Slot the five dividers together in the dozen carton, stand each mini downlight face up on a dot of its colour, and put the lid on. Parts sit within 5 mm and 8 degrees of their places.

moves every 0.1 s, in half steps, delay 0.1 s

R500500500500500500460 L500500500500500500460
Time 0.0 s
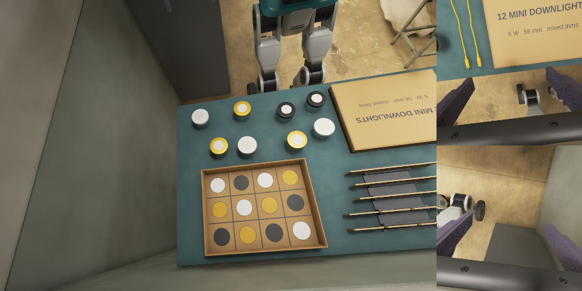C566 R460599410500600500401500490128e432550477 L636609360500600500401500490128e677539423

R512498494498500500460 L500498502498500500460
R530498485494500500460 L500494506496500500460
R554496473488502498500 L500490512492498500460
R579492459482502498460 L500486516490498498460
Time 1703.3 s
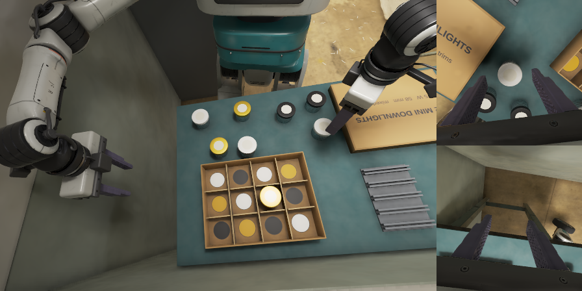C566 R416625279500600500491500600063e398566352 L560625315500600500436500423080e632549335

L526426480
L520444486
L512464490
L506482494
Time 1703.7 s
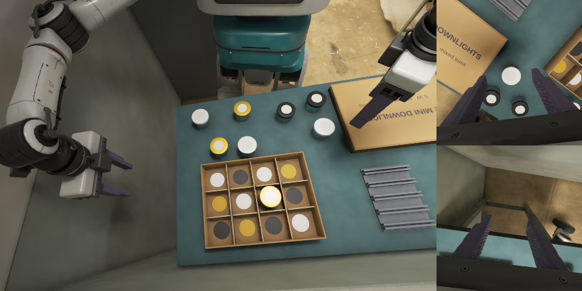C566 R416625279500600500491500600063e398566352 L566608311500600500436500423080e635546340

hold
hold
hold
L494516506
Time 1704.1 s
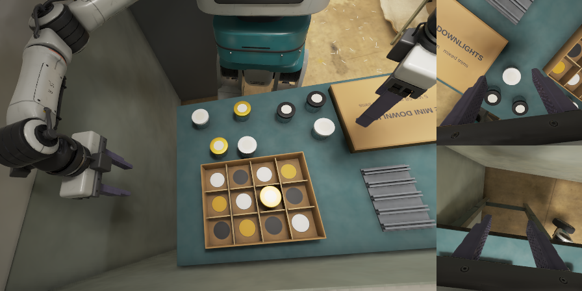C566 R416625279500600500491500600063e398566352 L566606310500600500436500423080e635546340

L486534512
L478554518
L470570525
L466584529e482504472
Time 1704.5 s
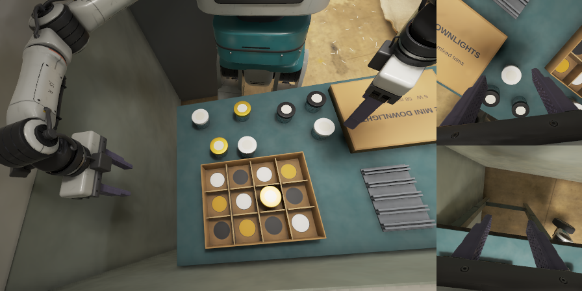C566 R416625279500600500491500600063e398566352 L563615313500600500436500423080e634547338

L464592529e475504464
L470586525e477510464
L480574518e481514470
L488556510
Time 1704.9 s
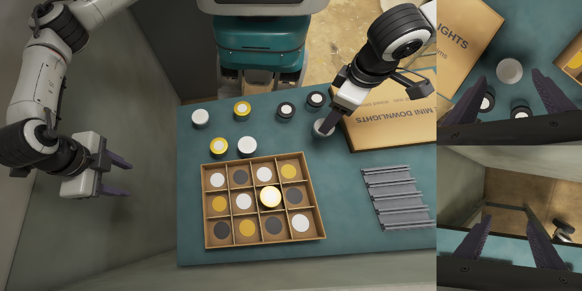C566 R416625279500600500491500600063e398566352 L556634319501600500436500423080e629548331

L494538504
L498520502
hold
hold
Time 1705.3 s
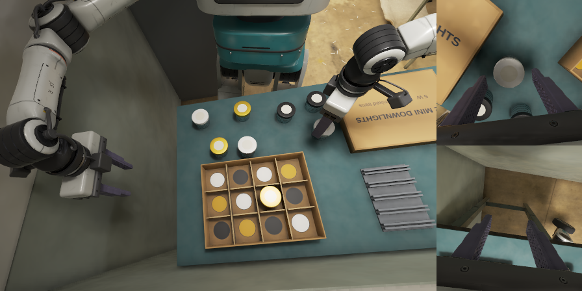C566 R416625279500600500491500600063e398566351 L555641320500600500436500423080e626551327

hold
hold
L504484494
L510466490
L518446486
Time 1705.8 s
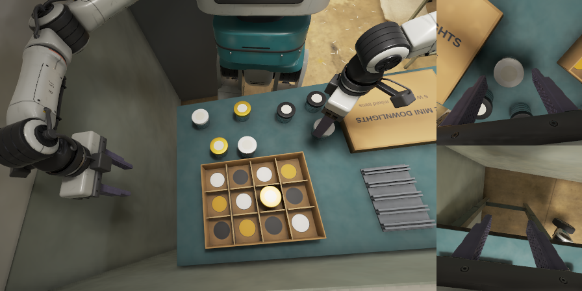C566 R416625279500600500491500600063e398566352 L555638319500600500436500423080e627550328

L524430482
L530414475
L532406473e521484536
L530412475e514482528
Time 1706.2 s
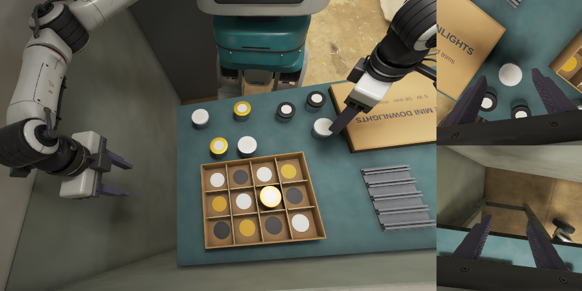C566 R416625279500600500491500600063e398566352 L561622315500600500436500423080e632549335

L526426480e506486518
L520446484
L512464488
L506482494
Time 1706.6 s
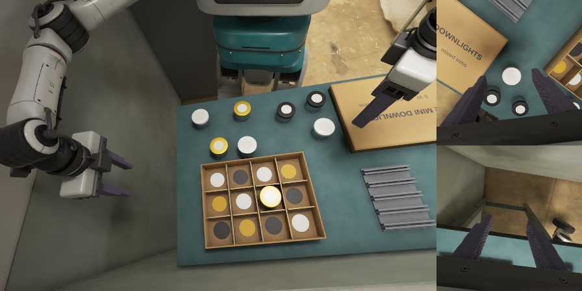C566 R416625279500600500491500600063e398566352 L566607311500600500436500423080e635546340

hold
L500500500
hold
L498504502
L492516506
L486532510
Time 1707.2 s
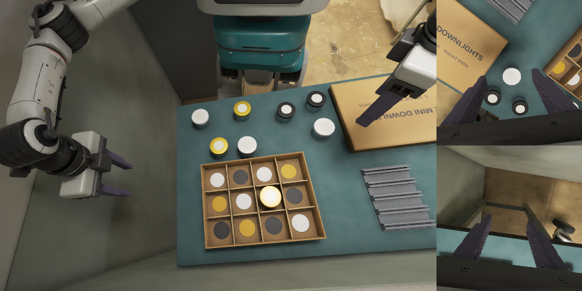C566 R416625279500600500491500600063e398566352 L566606310500600500436500423080e635546340

L478552516
L470570525
L466584529e482504472
L466592529e477504466
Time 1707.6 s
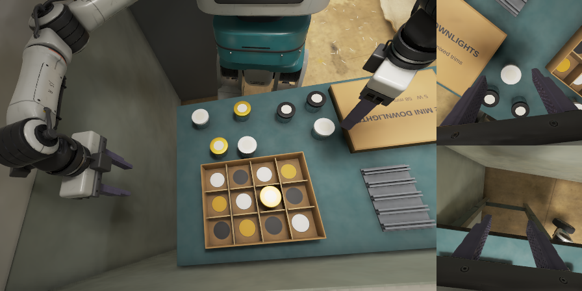C566 R416625279500600500491500600063e398566352 L562617314500600500436500423080e633547337

L472586524e475510464
L478574518e479512468
L486556510
L494538504
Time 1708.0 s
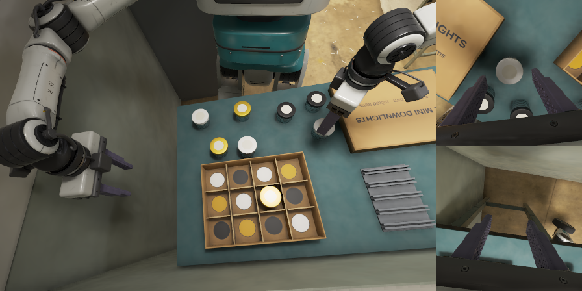C566 R416625279500600500491500600063e398566351 L556636319501600500436500423080e627548329

L498520502
hold
hold
hold
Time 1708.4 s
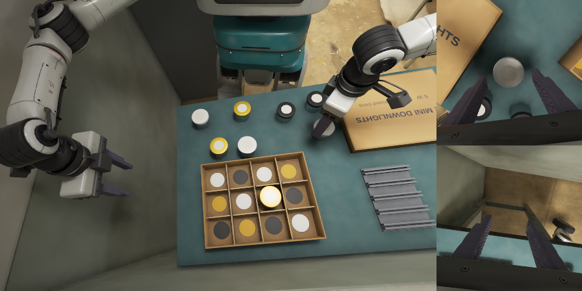C566 R416625279500600500491500600063e398566351 L555641320500600500436500423080e626550327

L506484496
L512466490
L518446484
L524430480
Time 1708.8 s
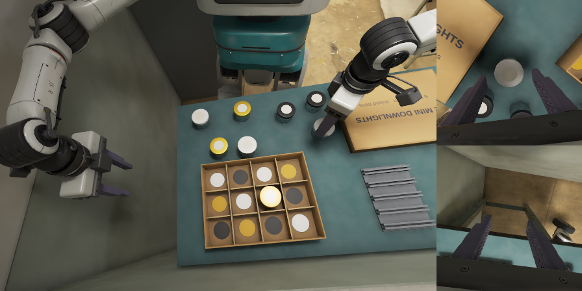C566 R416625279500600500491500600063e398566351 L556636318500600500436500423080e628550329

L528414476
L532406473e521484536
L530412475e517484530
L526424480e508486520
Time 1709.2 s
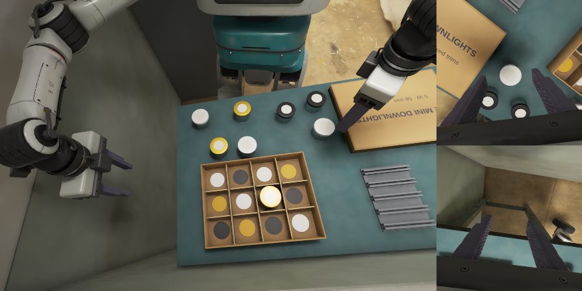C566 R416625279500600500491500600063e398566352 L563617313499600500436499423080e633548337

L518444486
L512464490
L506484494
hold
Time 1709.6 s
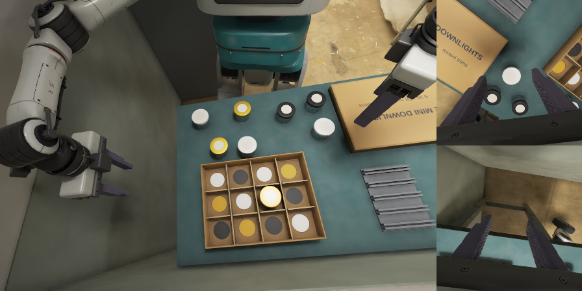C566 R416625279500600500491500600063e398566352 L566606310500600500436500423080e635546341

L500500500
hold
L500502502
L494516506
L486532510
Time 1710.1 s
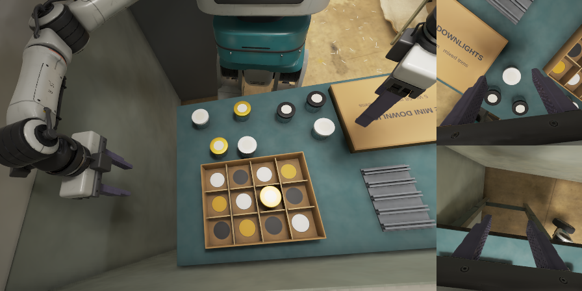C566 R416625279500600500491500600063e398566351 L566606310500600500436500423080e635545340

L478552516
L470570525
L466584529e484504472
L466592529e475506464
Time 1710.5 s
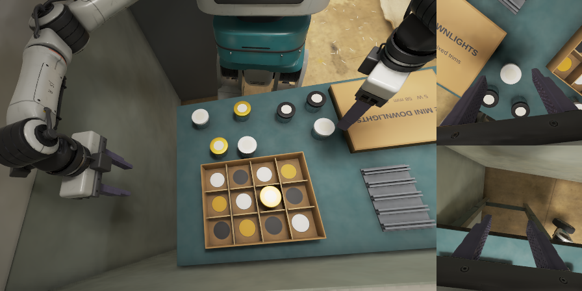C566 R416625279500600500491500600063e398566351 L561619315501600500436500423080e633547337

L472586524e475510464
L480574518e481514470
L488556510
L494538504
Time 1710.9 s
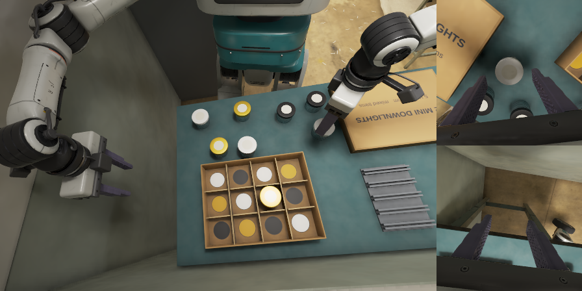C566 R416625279500600500491500600063e398566351 L555637320501600500436500423080e627548329

L498520500
hold
hold
hold
L504484496
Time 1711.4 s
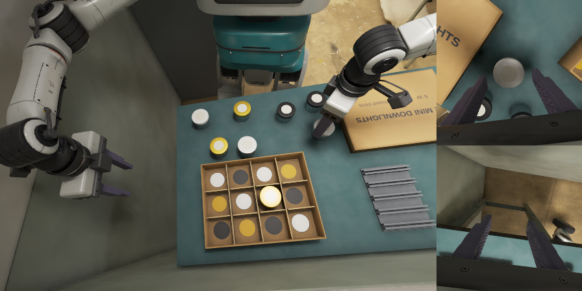C566 R416625279500600500491500600063e398566351 L555641320500600500436500423080e626550327

L510466492
L518446486
L524430480
L528414476
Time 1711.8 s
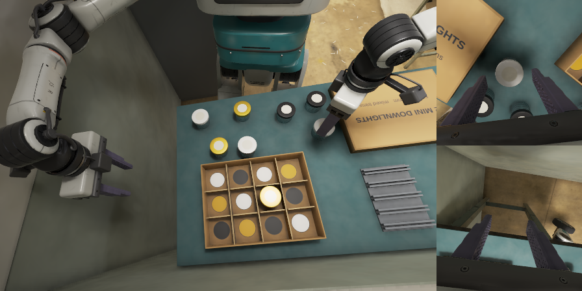C566 R416625279500600500491500600063e398566352 L557634318500600500436500423080e629549331

L532406473
L530412475
L526424480
L520444484
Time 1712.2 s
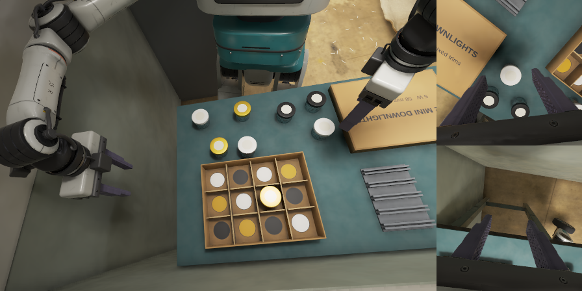C566 R416625279500600500491500600063e398566352 L563615313499600500436500423080e634548338

L512464490
L506484496
hold
hold
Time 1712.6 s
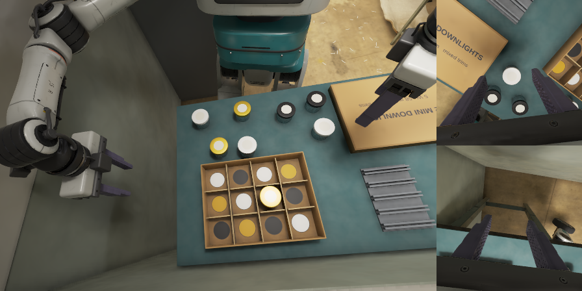C566 R416625279500600500491500600063e398566352 L566606310500600500436500423080e635547340

L494514504
L486532510
L478554518e494500490
L470572525e488498482
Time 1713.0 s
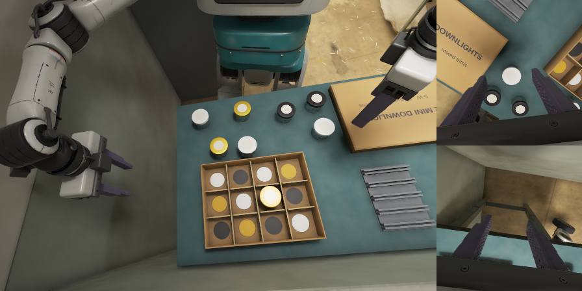C566 R416625279500600500491500600063e398566352 L565609311500600500436500423080e634547339

L466584529
L465590531
L470586525
L478574518
